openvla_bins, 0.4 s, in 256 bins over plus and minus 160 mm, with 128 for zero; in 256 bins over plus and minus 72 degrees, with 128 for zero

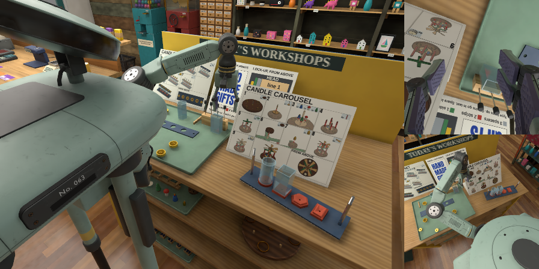R 95 -114 966, 2 83 56, -97 -12 21, 68. Base. Camera 652, -2 -83 -56

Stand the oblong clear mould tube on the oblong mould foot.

112 106 193 128 150 142 145 128 128 128
